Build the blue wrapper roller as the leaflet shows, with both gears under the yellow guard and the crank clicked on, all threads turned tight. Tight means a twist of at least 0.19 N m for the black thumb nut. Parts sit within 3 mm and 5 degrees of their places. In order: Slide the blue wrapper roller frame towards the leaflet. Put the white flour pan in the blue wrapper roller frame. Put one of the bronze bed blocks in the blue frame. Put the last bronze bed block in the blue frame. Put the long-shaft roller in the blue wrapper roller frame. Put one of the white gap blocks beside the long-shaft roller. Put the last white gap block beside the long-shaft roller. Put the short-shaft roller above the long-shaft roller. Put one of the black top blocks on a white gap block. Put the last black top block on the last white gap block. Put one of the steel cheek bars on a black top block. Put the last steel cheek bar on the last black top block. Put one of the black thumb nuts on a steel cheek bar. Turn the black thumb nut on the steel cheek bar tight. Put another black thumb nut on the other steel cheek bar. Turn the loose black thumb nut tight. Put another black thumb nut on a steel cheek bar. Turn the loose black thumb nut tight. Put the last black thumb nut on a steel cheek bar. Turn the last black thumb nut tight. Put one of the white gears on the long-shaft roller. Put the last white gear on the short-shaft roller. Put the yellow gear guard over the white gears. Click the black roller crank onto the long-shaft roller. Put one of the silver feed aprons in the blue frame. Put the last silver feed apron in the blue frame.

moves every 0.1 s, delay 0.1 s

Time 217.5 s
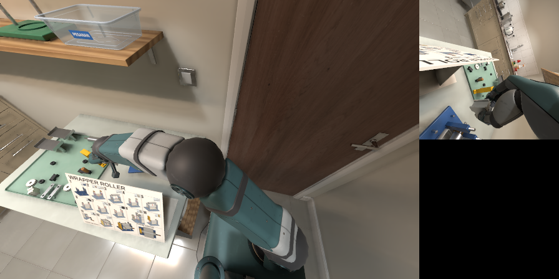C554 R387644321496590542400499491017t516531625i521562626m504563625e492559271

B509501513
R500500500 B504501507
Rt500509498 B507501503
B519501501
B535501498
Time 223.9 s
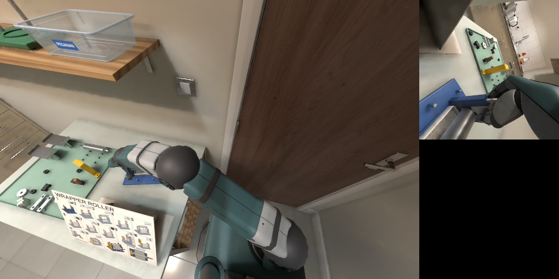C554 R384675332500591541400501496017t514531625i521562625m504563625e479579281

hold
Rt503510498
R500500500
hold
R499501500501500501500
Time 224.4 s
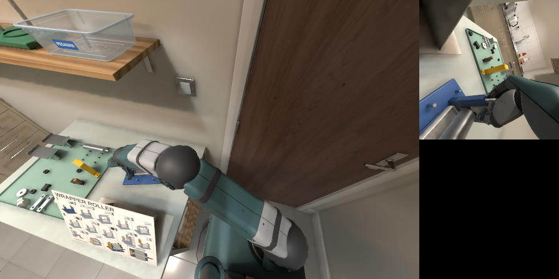C554 R384675332500591541400501496017t515531625i521562626m504563625e480578281

R498502500
R499504500
R499505500
R499506500
R499506499
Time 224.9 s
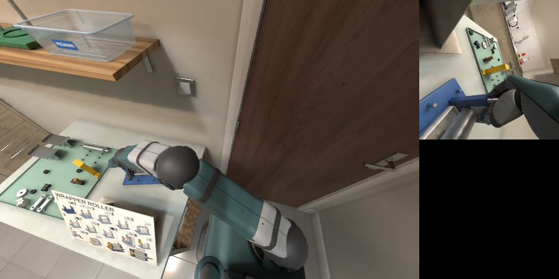C554 R383676332499591542400501496017t515530625i521562625m504563625e479579281

R499507499
R499506500
hold
R500500500500500500500
hold
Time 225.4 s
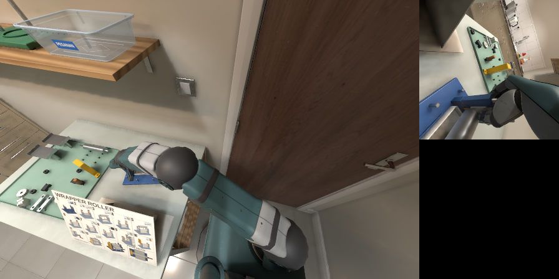C554 R383679332499591542400501496017t515530625i521562625m504563625e478581282

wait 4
Rt502509497i499495499
Rt501503499i500498500m500499500
Rt500499500i500501500m500501500
Rt500497500i500503500m500503500
Rt500495500i500505500m500505500
Rt500494500i500506500m500505500
Rt500496499
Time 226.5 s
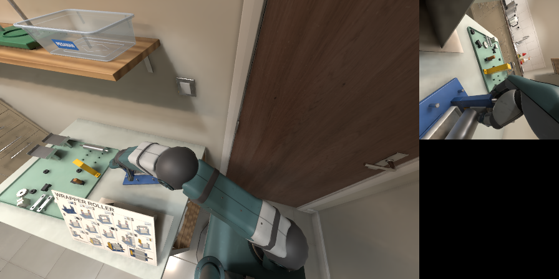C554 R383679332499591542400501496023t515527625i521565626m504565625e478581281

Rt500499499
hold
Rt500501500
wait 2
R500483500t500499500i500502500m500502500
R501466499
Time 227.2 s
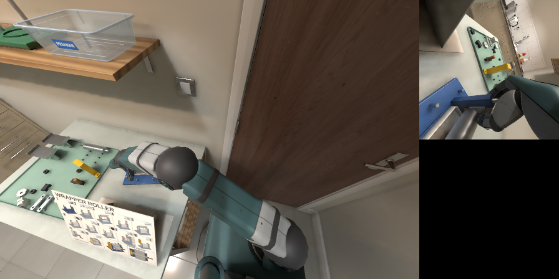C554 R383678332499591542400501496029t515524624i521569626m504569625e478581281

R508453496498502501500m500502500
R518454493496505501500
R533467488493509502500
R546484482490512503500
R553494480489515503500
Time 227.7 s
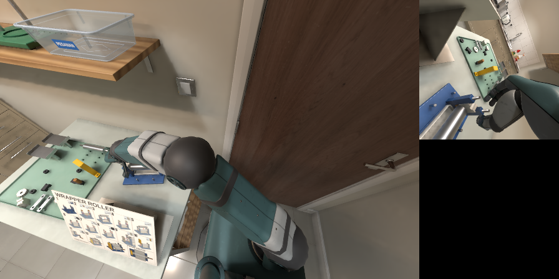C554 R393659327500594535400498505032t515523624i521571626m504571625e488565277

R554496480488515503500
R554497480488515503500
R554497479489516503500
R555497479489516503500
R555498480489516503500
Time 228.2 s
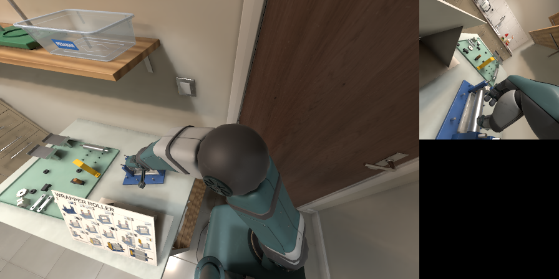C554 R421657316500599516406494532032t515523624i521571626m504571625e505549270

R555498480489517503500
R554498479489517503500
R554497480489517503500
R552498481490517503500
R545498483491515503500
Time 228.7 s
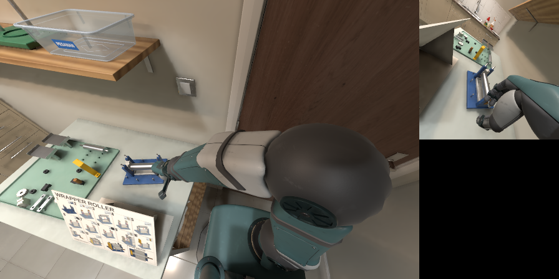C554 R448655304494600498420497559032t515523624i521571626m504571625e524539261

R536499487493512502500
R521500493496507501500
R508500498
hold
hold
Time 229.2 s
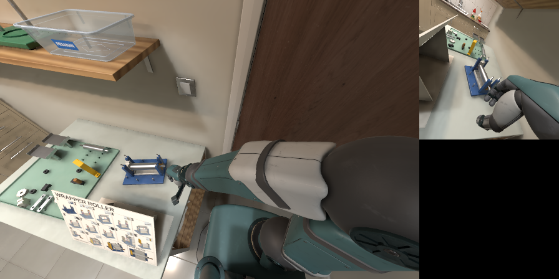C554 R460655299490599491429499570032t515523624i521571626m504571625e535536254

hold
B500500501
B500500511
B500500528
R500500499 B500500546
B500500557
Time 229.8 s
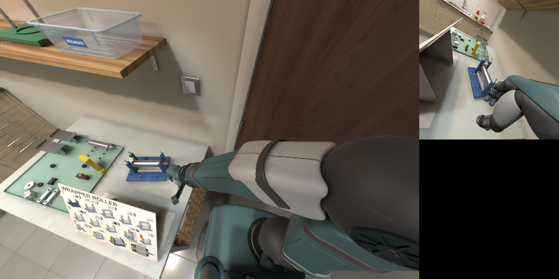C554 R460655299490599491429500570032t515523624i521571626m504571625e536536254

B500500558
R500500500 B500500550
B500500534
B499500514
R501500501 B491500491
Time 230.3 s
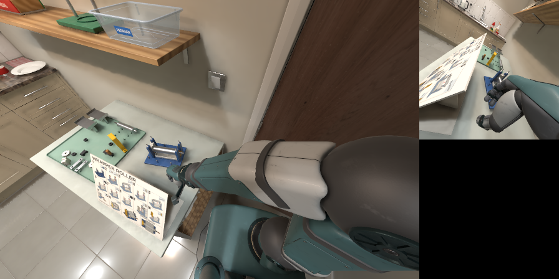C554 R460655299490599491429500570032t515523624i521571626m504571625e535536255

B479501470
B465501453
R500499498 B455502443
B450503436
B451503435
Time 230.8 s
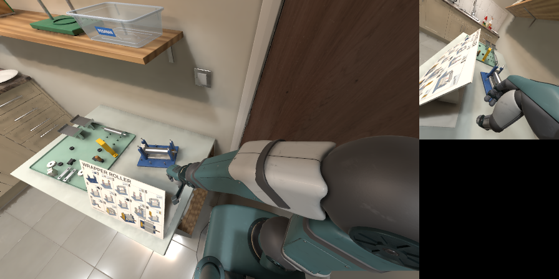C554 R460655299491599491429500570032t515523624i521571626m504571625e535536257

B456502443
B465502456
B478501472
B491500489
R500501501 B496500495
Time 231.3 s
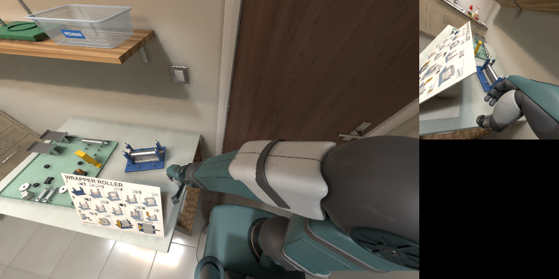C554 R461655300490599491429500570032t515523624i521571626m504571625e535536256

B493500489
B487501480
R500499499 B482501472
B478501465
B473501459
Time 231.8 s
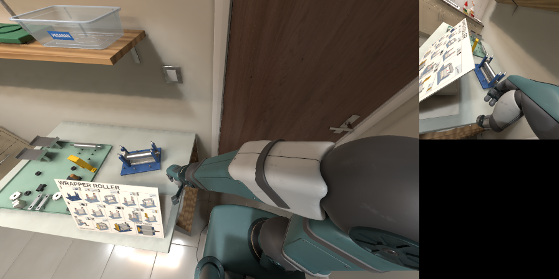C554 R460655299490599491429500570032t515523624i521571626m504571625e535536255

R501500500 B468502453
B464502447
B461502442
B457503437
B454503430
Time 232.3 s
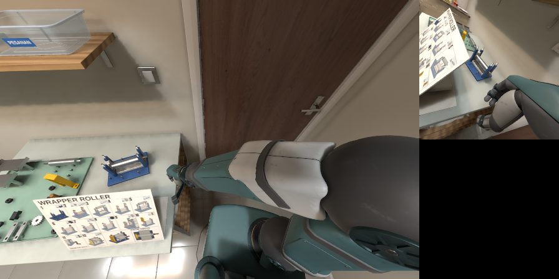C554 R461655299490599491429500570032t515523624i521571626m504571625e535536256

B451504426
B449504423
R500500501 B446504420
B445504418
B443505414
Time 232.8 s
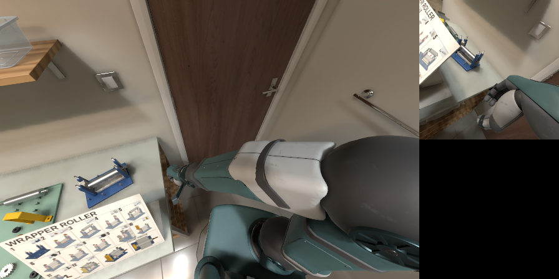C554 R461655300490599491429500570032t515523624i521571626m504571625e535536257

B443505412
B443505414
B442505414
B443505415
B444505416
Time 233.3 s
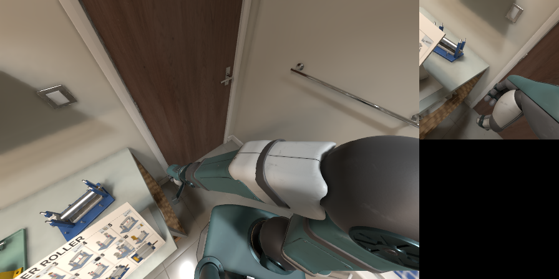C554 R461655300490599491429500570032t515523624i521571626m504571625e535536257

B445505417
B447505420
B449504424
B452504429
B455504433
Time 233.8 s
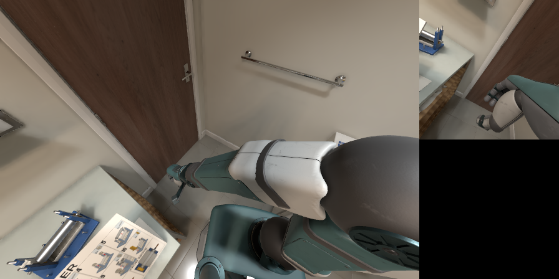C554 R461655300490599491429500570032t515523624i521571626m504571625e535536257

B458504437
B461503444
R500500500 B465502452
B469502458
B473502463
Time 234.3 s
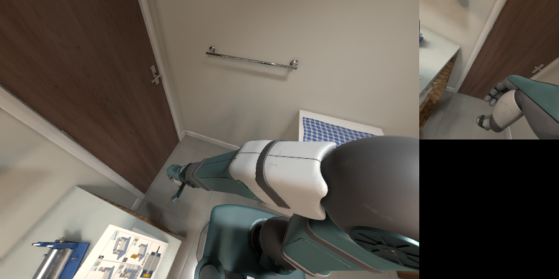C554 R461655300491599491429500570032t515523624i521571626m504571625e535536256

B478501471
R500500500 B483501479
B488501484
R500500500 B493501490
B497501496
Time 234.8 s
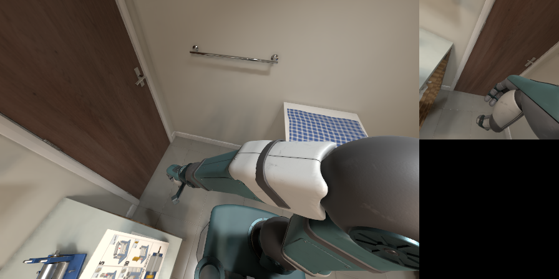C554 R461655300490599491429500570032t515523624i521571626m504571625e535536255

B497501498
B494501498
B488501498
B483501500
B478501503
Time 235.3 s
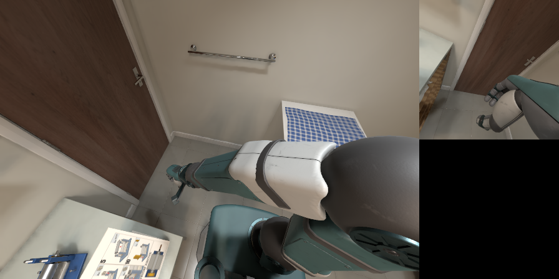C554 R460655299490599491429500570032t515523624i521571626m504571625e535536255

B474500506
R500500500 B470500508
B465500508
B461500508
B456499508
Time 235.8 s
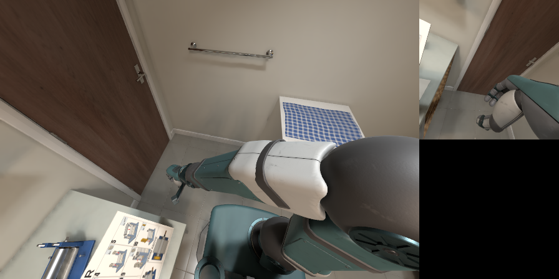C554 R460655299490599491429500570032t515523624i521571626m504571625e536536256

B452499508
B448499506
B445499505
B442498504
B439498503
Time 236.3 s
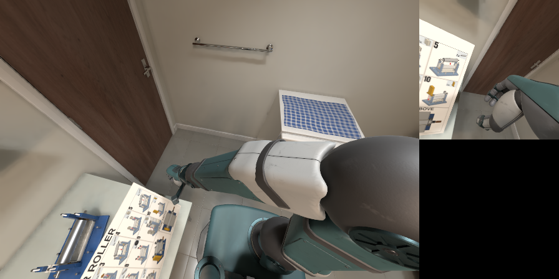C554 R460655299490599491429500570032t515523624i521571626m504571625e536536257

B436498501
B433498499
B430499498
B428499496
B426499496
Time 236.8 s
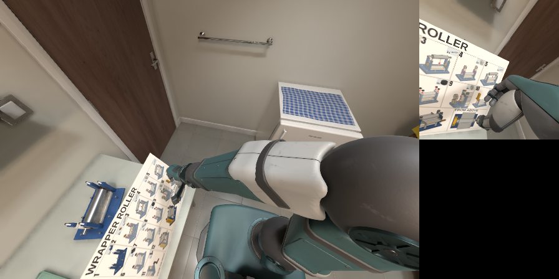C554 R460655299490599491429500570032t515523624i521571626m504571625e536536258

B425499497
B423499496
B422499495
B421500495
B422500495
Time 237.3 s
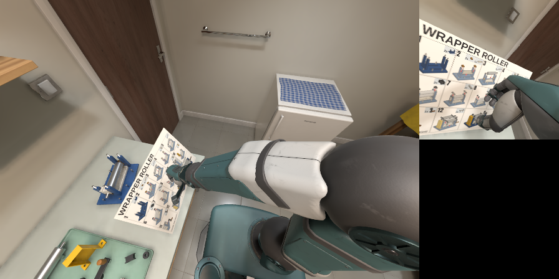C554 R460655299490599491429500570032t515523624i521571626m504571625e536536259

B422500496
B422500497
B422500497
B422500497
B423500497
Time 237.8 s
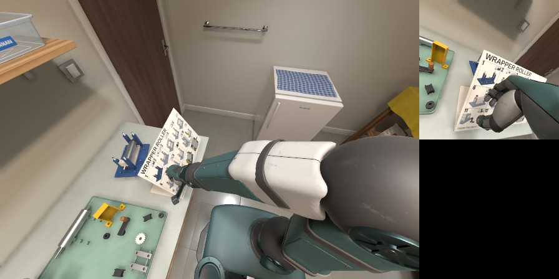C554 R460655299490599491429500570032t515523624i521571626m504571625e536536259

B425500497
B427500498
B430500498
B432500498
B434500498
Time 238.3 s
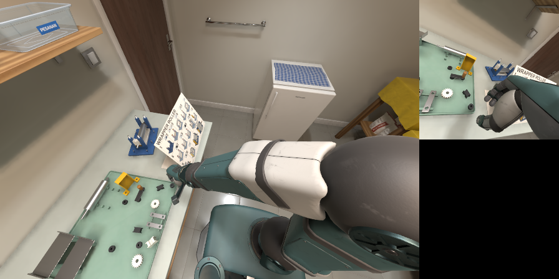C554 R460655299490599491429500570032t515523624i521571626m504571625e536536258

B436500498
B439500498
B443500498
B447500498
B450500498
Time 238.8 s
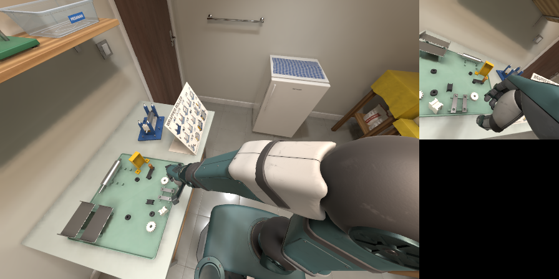C554 R460655300490599491429500570032t515523624i521571626m504571625e536536257

B453500498
B458500499
B462500499
B467500499
B471500499
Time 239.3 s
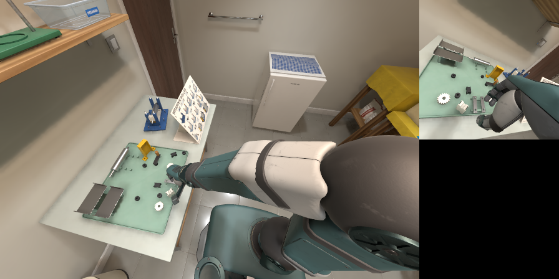C554 R460655299490599491429500570032t515523624i521571626m504571625e536536256

B476500499
B480500499
B485500500
B490500500
B495500501
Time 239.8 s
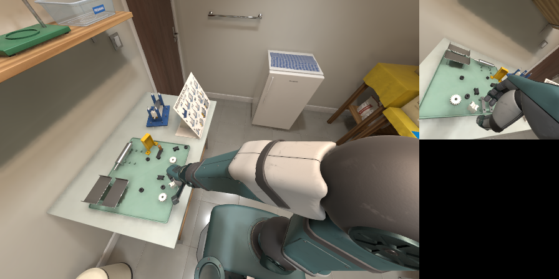C554 R461655300490599491429500570032t515523624i521571626m504571625e535536255

hold
hold
R499502501 B500500500
R494513506
R488527512500501500500
